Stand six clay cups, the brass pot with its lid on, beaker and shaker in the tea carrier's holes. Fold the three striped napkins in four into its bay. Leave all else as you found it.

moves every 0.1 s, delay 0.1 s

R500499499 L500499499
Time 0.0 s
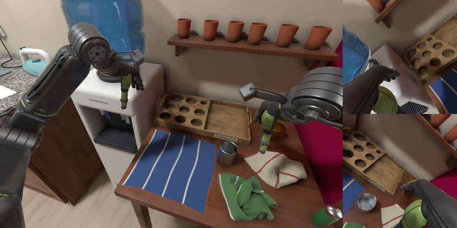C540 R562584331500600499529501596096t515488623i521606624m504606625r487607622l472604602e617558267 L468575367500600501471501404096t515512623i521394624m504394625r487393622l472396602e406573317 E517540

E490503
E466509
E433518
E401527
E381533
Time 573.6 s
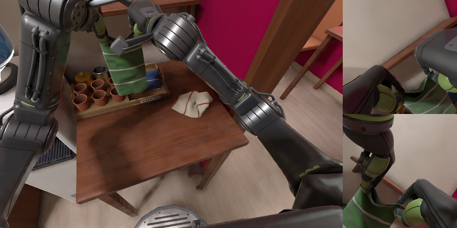C552 R475557370465574558467432566000t515540623i517554624m507545563r490543556l478542551e559586317 L455556363499593537526536411000t513461623i517448624m507455563r490457556l478458551e421580301 E492552

R514497504 L512497506500501500500e499488504
R516498507501501501500 L514497508e500490504
R516498509 L515498511e503489505
R515499513 L514499513e500488504
R513500515501500500500 L511500515e498487503
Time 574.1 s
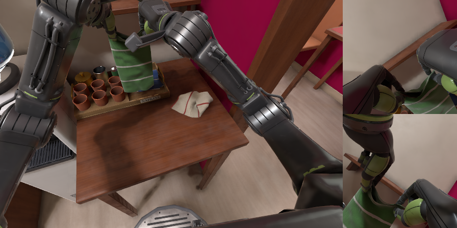C552 R482557374465573559468432566000t515540623i517554624m507545563r490543556l478542551e565586316 L461555368499593537525536410000t513461623i517448624m507455563r490457556l478458551e421574303 E492552

R509502516 L507502516501500500500e497489502
R505504516501500500500 L504503516502500500500e498494501
R501505515502500501500 L501506515
R499506514 L498506514502500500500
R497507513 L497508513
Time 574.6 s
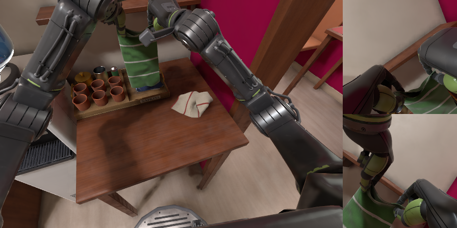C552 R485559383465571560469430564000t515540623i517554624m507545563r490543556l478542551e567587316 L464558377499592539525538411000t513461623i517448624m507455563r490457556l478458551e421571304 E492552

R495508513502501500500 L495508512502500501500
R495508511 L495507510
R496506508501500501500 L496506509
R497503505 L498504506501500500500
R499502504501500500500 L499502503
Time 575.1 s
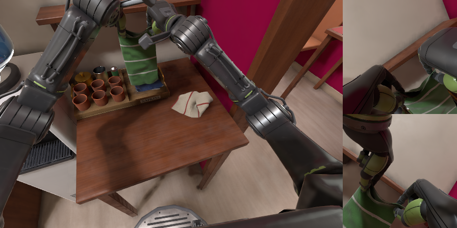C552 R483563390464570562470429563000t515540623i517554624m507545563r490543556l478542551e565588315 L462562384498591540525540412000t513461623i517448624m507455563r490457556l478458551e420573303 E492552

R499500501501500500500 L499500501501500500500
R500499499
hold
hold
hold
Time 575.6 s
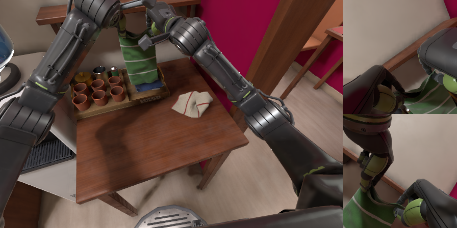C552 R482564391464570562470428563000t515540623i517554624m507545563r490543556l478542551e564589315 L462562385498591541525541412000t513461623i517448624m507455563r490457556l478458551e420573303 E492552

hold
hold
hold
hold
hold
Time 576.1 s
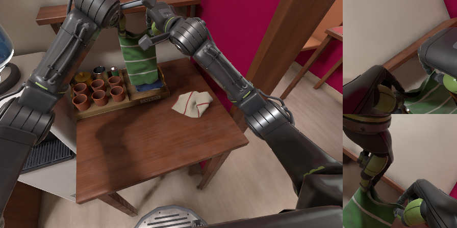C552 R482564391464570562470428563000t515540623i517554624m507545563r490543556l478542551e564589315 L462562385498591541525540412000t513461623i517448624m507455563r490457556l478458551e420573303 E492552

hold
hold
R500501499 L500502498
R500504498 L500504498
R500508498501500500500 L500508498501500501500
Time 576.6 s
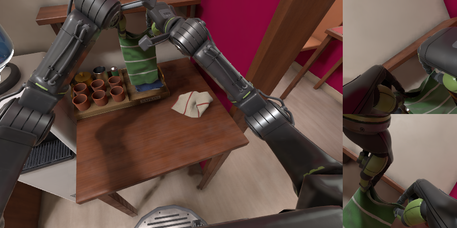C552 R482565391464570562470428563000t515540623i517554624m507545563r490543556l478542551e564589315 L462563385498591541525541412000t513461623i517448624m507455563r490457556l478458551e420574302 E492552

R500510499502500501500 L500510498502501501500
R499510501502500501500 L499511501
R498508505502500501500 L498509505502500500500
R496507509502500501500 L496508508502499501500
R496507512503500501500 L496506511503500501500
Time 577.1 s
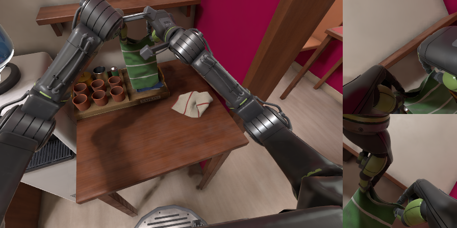C552 R482570393464567565471426560000t515540623i517554624m507545563r490543556l478542551e564593313 L461569387497590544524544413000t513461623i517448624m507455563r490457556l478458551e419578301 E492552

R495506512503500501500 L495506512503500501500
R495506511503500501500 L495507512503500501500
R496507511503500501500 L495508511503500501500
R496509512503500501500 L496509511503500501500
R495510512503500501500 L496510511503500501500
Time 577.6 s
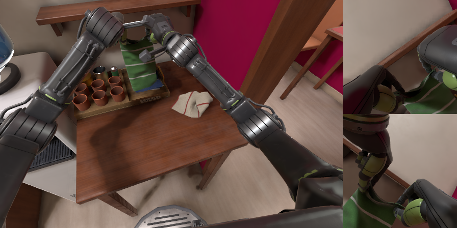C552 R479575400462563568472422556000t515540623i517554624m507545563r490543556l478542551e560595312 L458573394495587549523548416000t513461623i517448624m507455563r490457556l478458551e419580300 E492552

R495511511503500501500 L496510511504500501500
R496510511504500501500 L495510511504500501500
R496509511504500501500 L495510511503500501500e499502499
R497507508 L497508508502500501500
R498505505501500501500 L498504505502500501500
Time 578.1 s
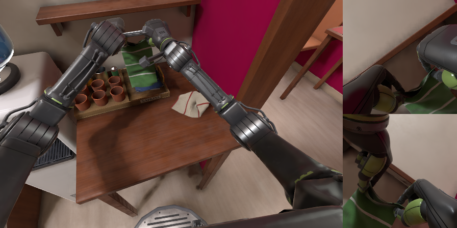C552 R477580407461559571473419552000t515540623i517554624m507545563r490543556l478542551e555597311 L456579401493584553522553418000t513461623i517448624m507455563r490457556l478458551e419582299 E492552

R500501502501500501500 L500501502
hold
hold
hold
hold
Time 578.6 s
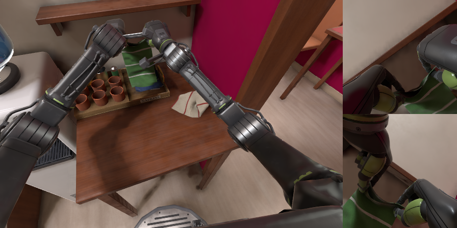C552 R476581408461558572474418551000t515540623i517554624m507545563r490543556l478542551e554597311 L456579402493584554522554419000t513461623i517448624m507455563r490457556l478458551e419582299 E492552

L500499498
R500497497 L501497497
R501494495 L501496496
R503490493499500499500 L502494493499500499500
R504488492 L503492491
R503486490499500499500 L504491490498500499500
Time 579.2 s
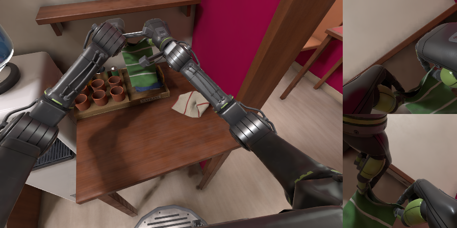C552 R477578405461559571473419552000t515540623i517554624m507545563r490543556l478542551e556596311 L457578399494584553522553418000t513461623i517448624m507455563r490457556l478458551e419582299 E492552

R503486490498500499500e509491505 L503491490
R503485490498500499500 L503491491498500499500
R504486490497500499500 L503492491497499499500
R503487490 L504492490497500499500
R504486491497500499500 L504492490497500499500
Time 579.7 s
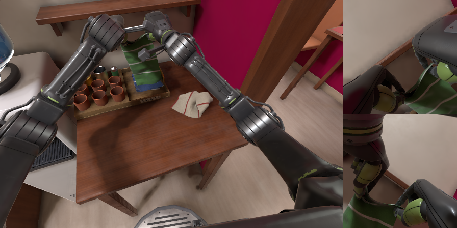C552 R479571400462562569472422555000t515540623i517554624m507545563r490543556l478542551e560593313 L458574394495587549523549416000t513461623i517448624m507455563r490457556l478458551e419580300 E492552

R503489492 L503493492
R502492494 L502495495499500500500
R501496497499500500500 L501497497499500500500
hold
R500499499 L500499499
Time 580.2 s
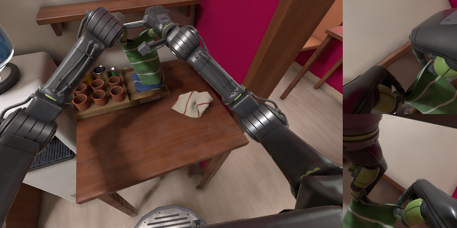C552 R480568398463564567472424558000t515540623i517554624m507545563r490543556l478542551e561591314 L459572392496588547524547415000t513461623i517448624m507455563r490457556l478458551e419579300 E492552

hold
hold
hold
hold
hold
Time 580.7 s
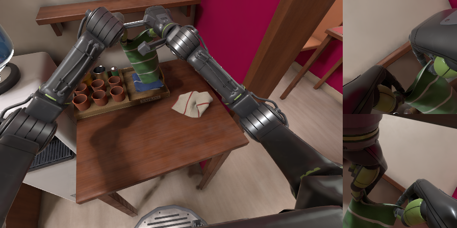C552 R480568398463564567472424558000t515540623i517554624m507545563r490543556l478542551e561591314 L459572392496588547524547415000t513461623i517448624m507455563r490457556l478458551e419579300 E492552

hold
hold
hold
hold
hold
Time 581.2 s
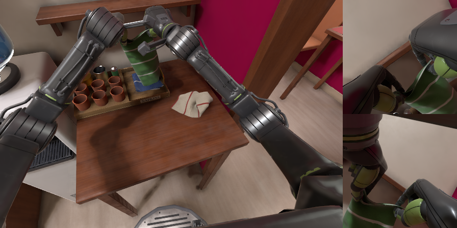C552 R480568398463564567472424558000t515540623i517554624m507545563r490543556l478542551e561591314 L459572392496588547524547415000t513461623i517448624m507455563r490457556l478458551e419579300 E492552

hold
R501497498 L501496498
R501496497 L501493497499500500500
R502494495499500499500 L501489495499500499500
R503492493498500499500 L501485493498500499500
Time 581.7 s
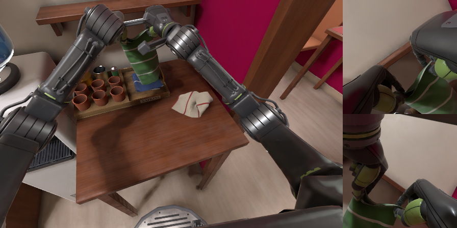C552 R480567397463565566471424558000t515540623i517554624m507545563r490543556l478542551e562590315 L459570391496589546524546414000t513461623i517448624m507455563r490457556l478458551e419578301 E492552

R503491492497499499500 L502482491498500499500
R504491491 L503482490498500499500
R505492488498500499500 L503485488497500499500
R506493485497500499500 L505488485497501499500
R507494481497500499500 L506492481497500500500e499495501
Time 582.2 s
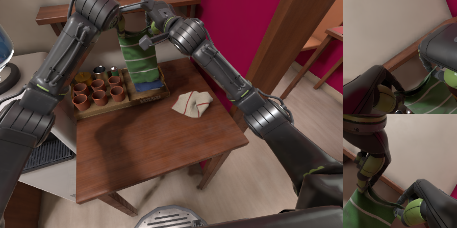C552 R482564392464569563470427562000t515540623i517554624m507545563r490543556l478542551e565588315 L461563386498591542524541412000t513461623i517448624m507455563r490457556l478458551e420574302 E492552

R508495478498500499500 L508495477498500500500e498497500
R508497476498500499500 L508496476498500499500
R508498476497500499500 L509497476497500499500
R508501477 L509499476
R508503477498500499500 L509502476498500499500
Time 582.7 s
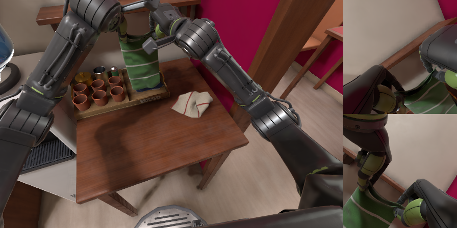C552 R487563380465572560469430565000t515540623i517554624m507545563r490543556l478542551e570590313 L465562373499592539525538411000t513461623i517448624m507455563r490457556l478458551e420574302 E492552

R508504477 L508504477
R507504479e511504495 L507504479
R505503484499500500500 L505503484499500500500
R503502489 L503502490
L502501495
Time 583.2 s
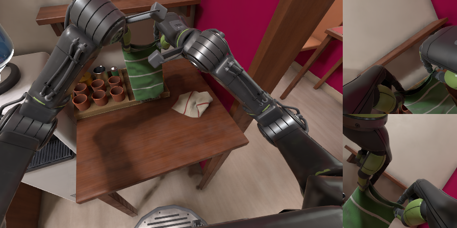C552 R490565371465573559469432566000t515540623i517554624m507545563r490543556l478542551e574592311 L468564364500593537525536410000t513461623i517448624m507455563r490457556l478458551e420577302 E492552

hold
R500498499
hold
hold
hold
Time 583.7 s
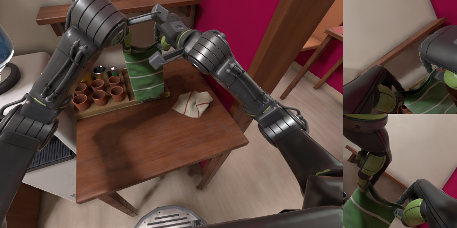C552 R490565371465573559468432566000t515540623i517554624m507545563r490543556l478542551e574592311 L469564364500593537525536410000t513461623i517448624m507455563r490457556l478458551e420577302 E492552

hold
hold
hold
hold
hold
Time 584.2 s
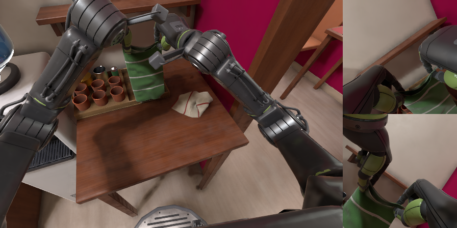C552 R490565371465573559468432566000t515540623i517554624m507545563r490543556l478542551e574592311 L469564364500593537525536410000t513461623i517448624m507455563r490457556l478458551e420577302 E492552

hold
hold
hold
hold
R500502498 L500501498
R500505498 L500505498
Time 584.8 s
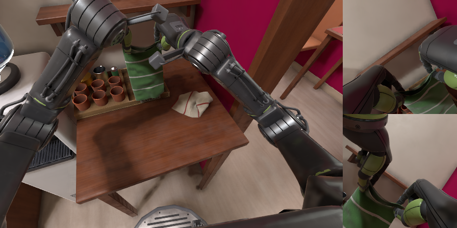C552 R490565371465573559468432566000t515540623i517554624m507545563r490543556l478542551e574593311 L469564364500593537525536410000t513461623i517448624m507455563r490457556l478458551e420578302 E492552

R500509498 L500509498
R500512498 L500512497
R500514497 L500514497
R500513498 L500514498
R500511500 L499511500
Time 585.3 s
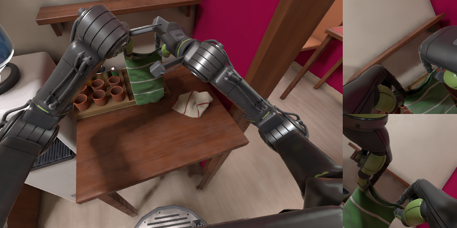C552 R490571370465573559468432566000t515540623i517554624m507545563r490543556l478542551e576597308 L469570363500593537525536410000t513461623i517448624m507455563r490457556l478458551e419582299 E492552

R499508503501501500500 L498508502
R497504507 L497504506501500501500
R495501510501500500500 L496502510
R495499511502500500500 L495500511502500501500
R496499511502500501500 L495499511e496497500
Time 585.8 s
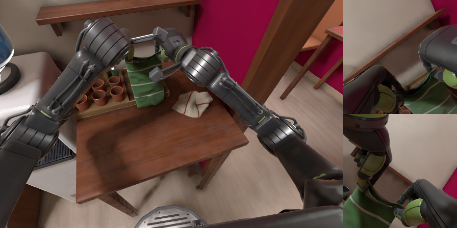C552 R489575374466572560469431565000t515540623i517554624m507545563r490543556l478542551e574598307 L468574367499593538525537410000t513461623i517448624m507455563r490457556l478458551e418584298 E492552

R496499511502500501500 L495499511502500500500e496496500
R496499511 L495499511502500500500
R495499511502500501500 L496499511
R495500511 L496500511502500501500
R496500511502500500500 L496500511
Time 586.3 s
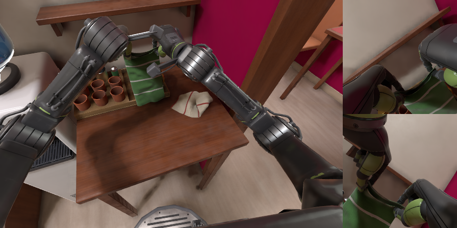C552 R487575380465570562470429563000t515540623i517554624m507545563r490543556l478542551e571598308 L465574374498591540525540412000t513461623i517448624m507455563r490457556l478458551e417582298 E492552

R496499511503500500500 L496500511502500501500
R496499511502500501500 L496499511503500500500
R496500510502500501500 L496499510503500500500
R496499510502500501500 L495500510502500501500
R495500511502500501500 L495499510502500501500
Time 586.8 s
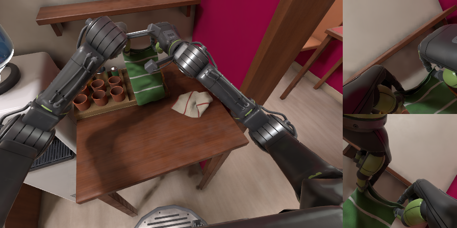C552 R484575387464567565470426560000t515540623i517554624m507545563r490543556l478542551e568597309 L463575380497590544524543413000t513461623i517448624m507455563r490457556l478458551e417582298 E492552

R496499511502500501500 L495499511502500501500
R496499510502500501500 L496499510502500501500
R497499508502500501500 L497500508502500500500
R498499505 L498499505502500500500
R499498502501500500500 L499499502
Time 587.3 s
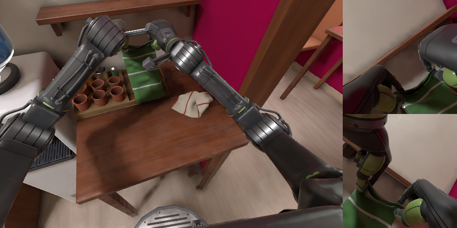C552 R482576393463565567472424558000t515540623i517554624m507545563r490543556l478542551e565597310 L461575386496588547524546415000t513461623i517448624m507455563r490457556l478458551e417582298 E492552

hold
hold
hold
hold
hold
